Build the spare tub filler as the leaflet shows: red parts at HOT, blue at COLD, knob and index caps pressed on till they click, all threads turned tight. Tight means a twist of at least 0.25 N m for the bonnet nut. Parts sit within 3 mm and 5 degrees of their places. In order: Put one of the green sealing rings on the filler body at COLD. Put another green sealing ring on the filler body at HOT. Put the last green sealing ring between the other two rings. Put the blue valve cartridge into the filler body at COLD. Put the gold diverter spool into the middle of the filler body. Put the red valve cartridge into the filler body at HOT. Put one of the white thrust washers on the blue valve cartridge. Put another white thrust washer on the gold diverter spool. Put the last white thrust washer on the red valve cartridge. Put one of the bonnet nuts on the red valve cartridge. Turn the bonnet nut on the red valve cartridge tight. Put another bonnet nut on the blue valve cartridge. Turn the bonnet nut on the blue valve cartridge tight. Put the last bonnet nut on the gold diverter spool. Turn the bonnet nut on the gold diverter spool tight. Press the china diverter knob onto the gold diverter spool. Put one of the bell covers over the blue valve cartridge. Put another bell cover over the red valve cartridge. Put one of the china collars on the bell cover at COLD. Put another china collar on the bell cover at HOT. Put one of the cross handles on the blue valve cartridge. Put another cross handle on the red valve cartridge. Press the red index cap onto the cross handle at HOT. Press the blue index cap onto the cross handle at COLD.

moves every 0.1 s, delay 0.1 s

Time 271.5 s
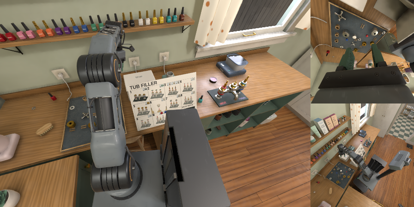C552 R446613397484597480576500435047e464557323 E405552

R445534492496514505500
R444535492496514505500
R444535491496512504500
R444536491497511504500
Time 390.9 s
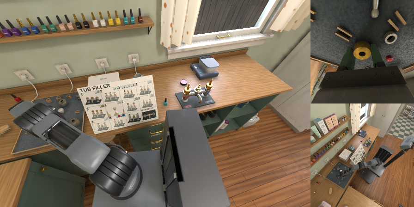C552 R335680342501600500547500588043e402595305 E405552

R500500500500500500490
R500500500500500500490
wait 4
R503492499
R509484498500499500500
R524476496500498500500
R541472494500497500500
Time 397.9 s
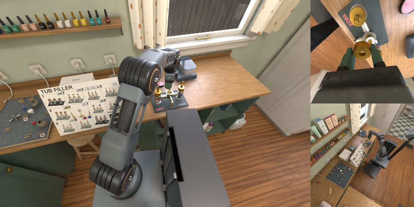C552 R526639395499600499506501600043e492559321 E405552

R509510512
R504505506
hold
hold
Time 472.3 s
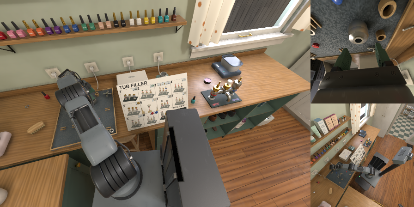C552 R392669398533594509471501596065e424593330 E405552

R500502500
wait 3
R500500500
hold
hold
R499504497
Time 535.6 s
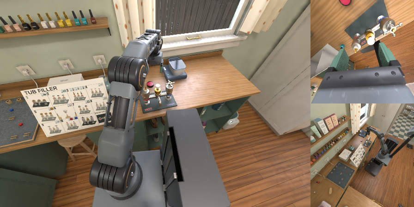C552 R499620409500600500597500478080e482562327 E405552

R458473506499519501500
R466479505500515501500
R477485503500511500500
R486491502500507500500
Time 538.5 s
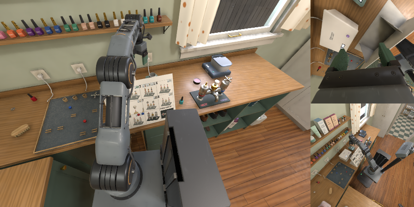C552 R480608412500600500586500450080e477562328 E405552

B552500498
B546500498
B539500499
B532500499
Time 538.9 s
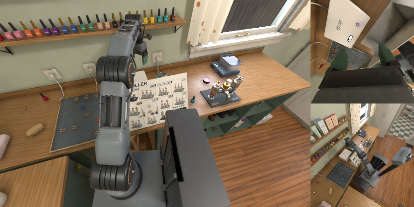C552 R480608412500600500586500450080e476562328 E405552

B525500499
B518500499
B509500500
hold
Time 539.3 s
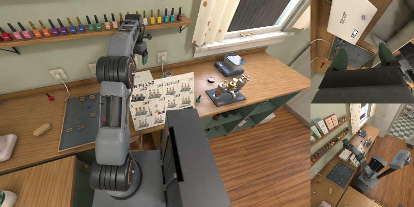C552 R480608412500600500586499450080e474562328 E405552

hold
hold
hold
hold
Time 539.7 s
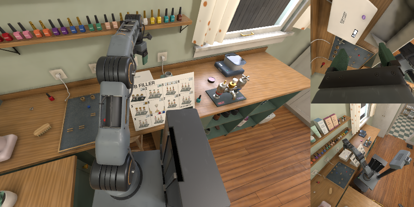C552 R480608412500600500586500450080e473562328 E405552

hold
R493506500500503500500
R486513501500507500500
R475522501500512500500
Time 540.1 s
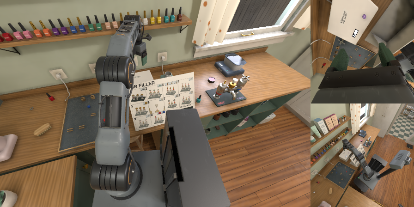C552 R478609413500600499585500447080e473562328 E405552

R466529501500516500500
R459535500500518500500
R456540500500520500500
R454542499500520500500
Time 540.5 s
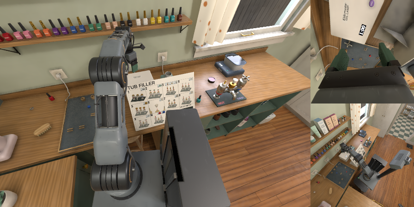C552 R463622413500600499569499428080e467563329 E405552

R454542499500518500500
R456543499500518500500
R458545500501518501500
R459547501501518501500
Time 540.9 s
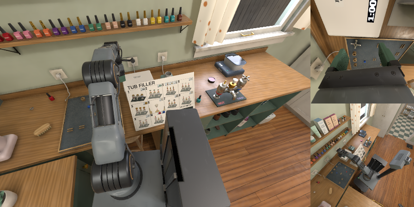C552 R444641413501600499547499412080e459568332 E405552

R461548502500517500500
R464548503500516500500
R468547503500515500500
R474542502501513501500
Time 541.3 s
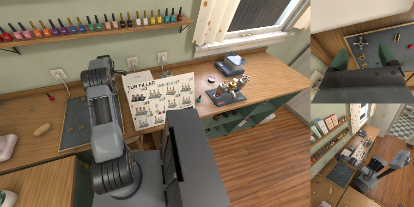C552 R428662413501600499523498403080e450579337 E405552

R481535502501509501500
R490524501500505500500
R495516500500502500500
R498508500
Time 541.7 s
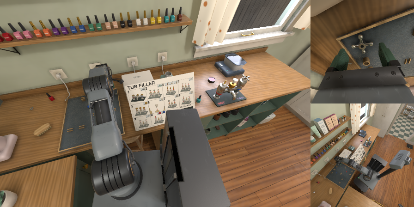C552 R421674414501600499512499401080e445591341 E405552

hold
hold
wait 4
R500505500500501500500
R501511500
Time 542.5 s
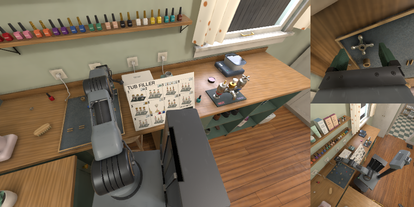C552 R420676414500600499512499401080e445592341 E405552

R501514500
R500513500
R500511500
R500509500
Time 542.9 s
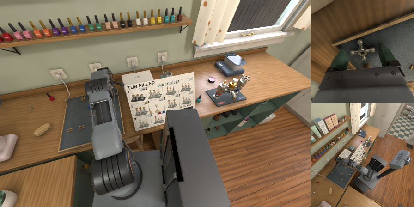C552 R421682414500600499511499401080e445595342 E405552

R500505500
hold
hold
R500499499500500500460
R500499500500500500460
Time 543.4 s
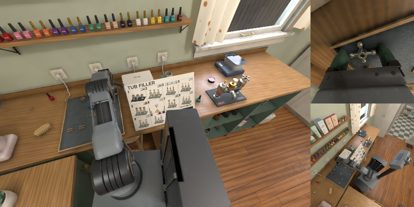C552 R421684414500600499511499401080e445597342 E405552

R500500500500500500460
hold
hold
R500499500500500500460
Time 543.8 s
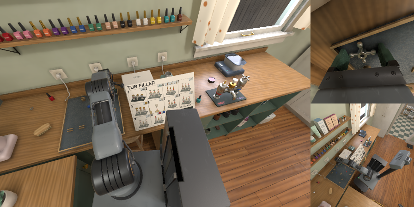C552 R421684414500600499511499401077e445597342 E405552

R500500500500500500460
R500500500500500500490
R500500500500500500490
R500500500500500500490
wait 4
R500491500
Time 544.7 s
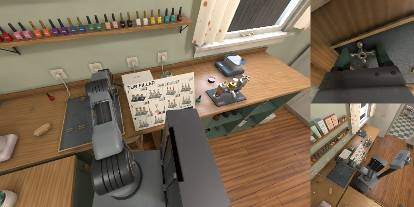C552 R421684414500600499511499401065e445597342 E405552

R502480499500499500500
R510466498501494500500
R518458497500488500500
R524450497499484500500
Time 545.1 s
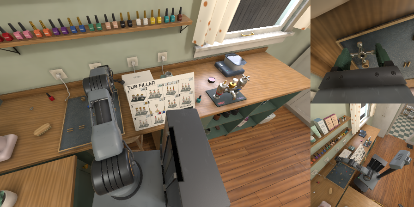C552 R423674413500600500517500401065e446590340 E405552

R528447496499482500500
R530445495500481500500
R531445495500481500500
R531445496499481500500
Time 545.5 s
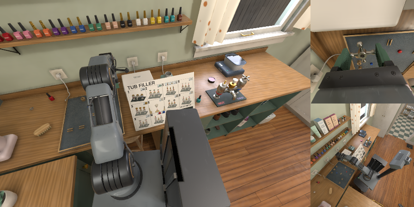C552 R435651412500600500542500409065e453574335 E405552

R533446496499481500500
R536448496500481500500
R540451496500481499500
R544455496499482499500
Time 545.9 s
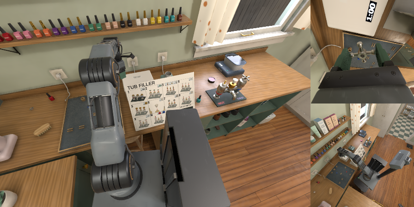C552 R450629410499600500566500425065e460563328 E405552

R547460496499483500500
R550466497500485500500
R551472497500487500500
R545480498500489500500
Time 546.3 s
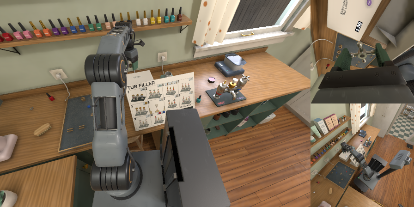C552 R467614408500600499581500441065e468558324 E405552

R538487499500492499500
R526492499500495499500
R517496499500497500500
R508498500
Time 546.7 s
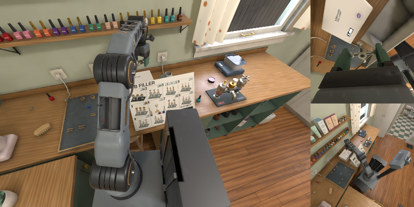C552 R484608408500600499588500452065e475557324 E405552

hold
hold
hold
hold
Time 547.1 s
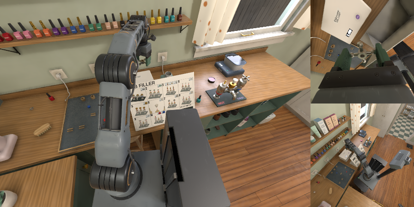C552 R486607408500600499588500453065e476558324 E405552

B495500500
B485500500
R502500500 B473500500
B463500501
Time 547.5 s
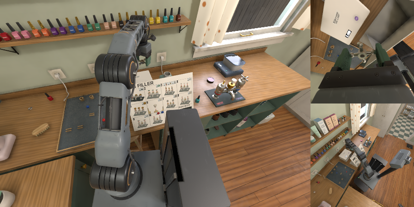C552 R486607408500600499588500453065e475558324 E405552

B454500501
B446500502
B440500502
B435500502
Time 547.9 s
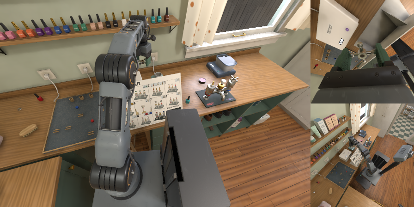C552 R486607408500600499588500453065e473558323 E405552

B432500502
B432500502
B433500502
B436500502
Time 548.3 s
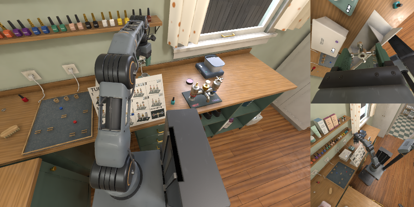C552 R486607408500600499588500453065e472558323 E405552

B441500502
B448500502
B456500502
B465500501
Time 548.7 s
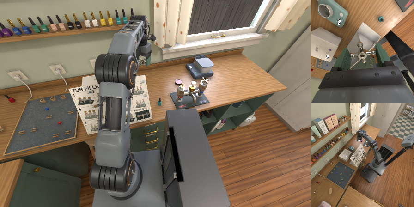C552 R486607408500600499588500453065e473558323 E405552

B476500500
B487500500
hold
hold
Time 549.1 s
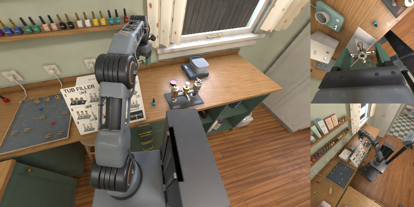C552 R486607408500600499588500453065e475558324 E405552

hold
hold
hold
R508503499500497500500
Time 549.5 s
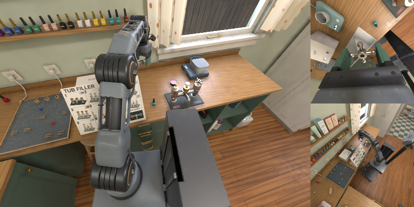C552 R486607408500600499588500453065e475558324 E405552

R517508498500493500500
R531515496500489500500
R541520495500485500500
R548526494500482500500
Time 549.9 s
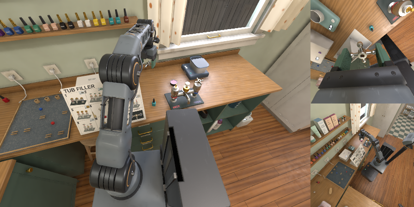C552 R495612406500600499593500464065e478558323 E405552

R553529494500480500500
R554532494500479500500
R552532495500479499500
R551531494500480499500
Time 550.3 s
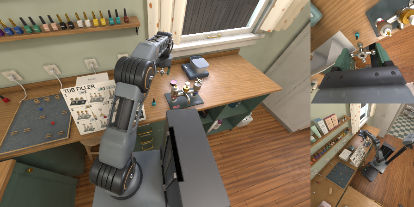C552 R517625404499600499600501493065e488561325 E405552

R549529493500481499500
R542524493500483500500
R534519495500486500500
R523513496500490499500
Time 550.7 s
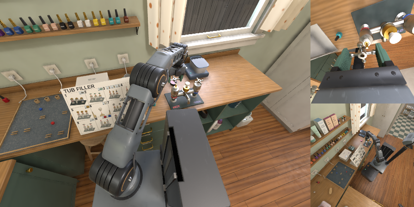C552 R536636401499600499598501520065e497569327 E405552

R515508497501494499500
hold
R502500500
hold
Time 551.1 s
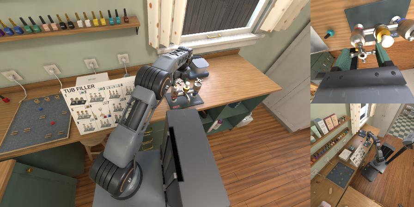C552 R542640400500600500596500527065e501572328 E405552

hold
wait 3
R494500498
R489502496499499500500
R490503497
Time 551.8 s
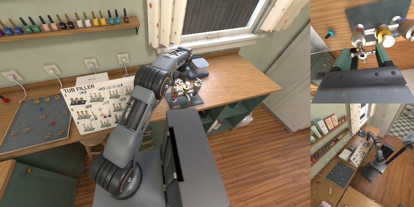C552 R540640399500600500596500527065e501571327 E405552

R494505499
R498505500
R499505499
hold
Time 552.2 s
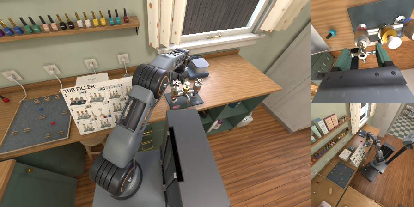C552 R538642399500600499596500528065e499570327 E405552

R500501500
hold
hold
R500505500
R500510500
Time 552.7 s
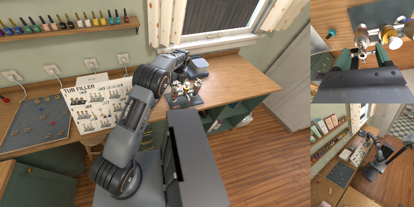C552 R538642399500600499596500528065e500570327 E405552

R500512500
R500510500
R500506499
hold
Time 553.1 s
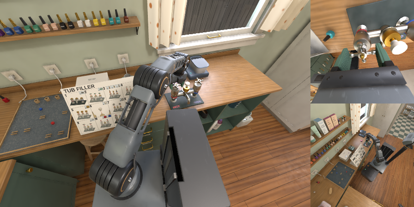C552 R538647399500600499596500528065e500571328 E405552

hold
R500501500500500501512
hold
R500501500500500500500
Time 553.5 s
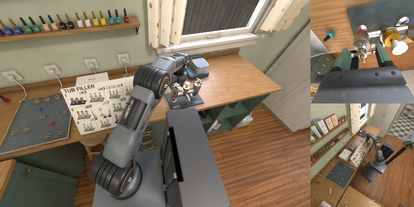C552 R538647399499600499596501528065e500571328 E405552

hold
hold
hold
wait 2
R500490500
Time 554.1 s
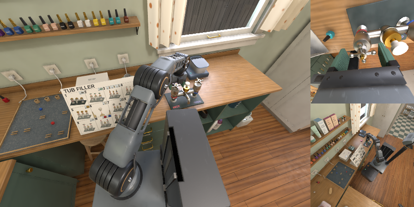C552 R538648399500600499596501528077e500572328 E405552

R497480499500500500460
R485475493501498500460
R471477486501497500460
R457477479501495500500
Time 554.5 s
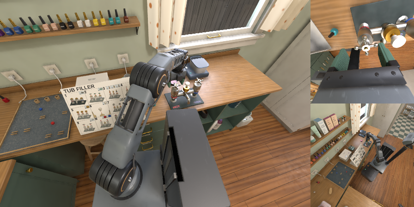C552 R534640397500600500595500530076e498567325 E405552

R449479475500494501461
R444480473500494501500
R444481472501495501500
R443481472501494501500
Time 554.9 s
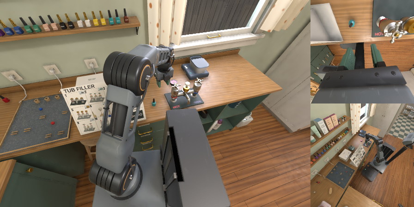C552 R512631387500600501593500537040e486551314 E405552

R444482472501494501500
R443484472500494501500
R443486472500494501500
R442489472501494501500
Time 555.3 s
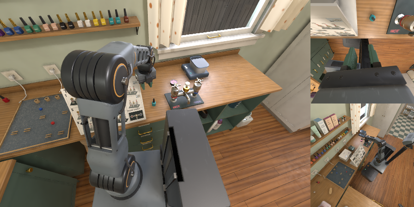C552 R488624375499600503589500545032e475541298 E405552

R441492472501495501500
R440496471500495502500
R440499471500495502500
R440502471500495501500
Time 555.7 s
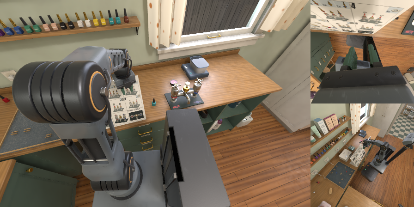C552 R466621364498600505586500551032e469537284 E405552

R441505471500495501500
R442509471500496501500
R442511472501496501500
R441512472501496501500
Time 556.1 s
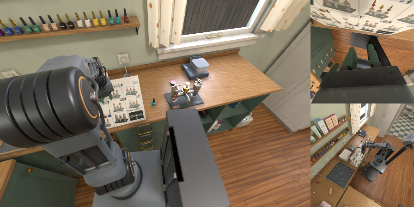C552 R441623352497600505582500557032e467536277 E405552

R441513471500496502500
R442513471500496502500
R441514472500496501500
R440514473500496501500
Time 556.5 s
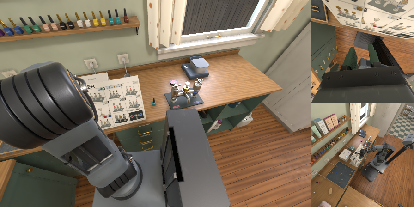C552 R417628340496600506579499561032e464536278 E405552

R440516475501495502500
R439518479501495502500
R438520485500495502500
R438524493500494502500
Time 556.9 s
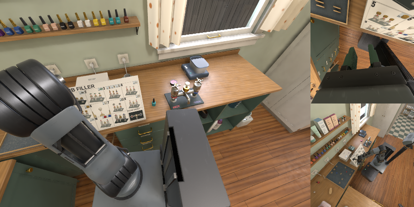C552 R389636329494600508574499567032e452539283 E405552

R439527501501493502500
R442530510501492502500
R444533519501492502500
R448534527501492502500
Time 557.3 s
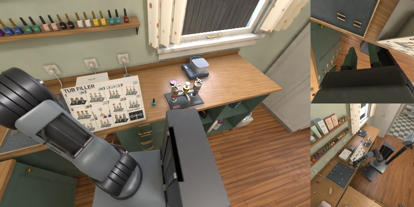C552 R364647330492599508567500575032e432549291 E405552

R452535532501492503500
R456536534501492503500
R459535534502492502500
R465533529502493502500
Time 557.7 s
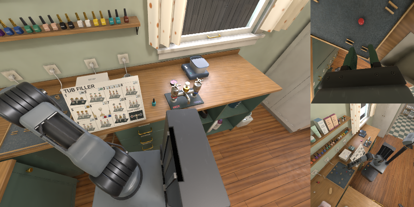C552 R344662343488599508558500582032e415567301 E405552

R474531522501495502500
R484524514
R492517507501499501500
R497509503501499501500
